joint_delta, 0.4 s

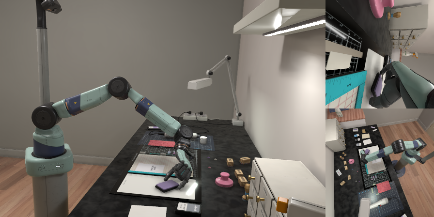R joints -67 68 -20 57 -44 66 51, 523 441 21, 16 -74 -66, 98 21 0, 49, tips 15 3 124, 15 90 126, 6 44 73, -10 40 62, -21 39 58. Camera 1474 -85 551, -88 43 -20, 43 90 4

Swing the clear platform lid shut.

R473431509533524496541498t500501500i500499500m500500501r500500503l500501502
